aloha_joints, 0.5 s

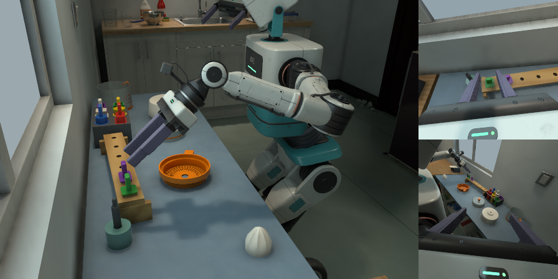R joints 103 126 -40 125 -23 82 -26, 217 -306 338, 64 64 -42, 74 -67 11, 128. L joints 88 81 -68 94 -107 63 22, 592 529 164, 75 11 -65, 14 -99 0, 46. Torso joints 203. Base. Camera 554 1277 546, -17 -89 -43, -98 19 0
[1.530, 1.409, -1.188, 1.633, -1.867, 1.107, 0.393, 0.36, 1.795, 2.203, -0.692, 2.176, -0.408, 1.424, -0.448, 1.00, 0.203, 0.000, 0.000, 0.000]

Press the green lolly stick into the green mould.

[1.487, 1.430, -1.207, 1.647, -1.878, 1.046, 0.405, 0.36, 1.795, 2.204, -0.691, 2.176, -0.408, 1.424, -0.448, 1.00, 0.203, 0.000, 0.000, 0.000]
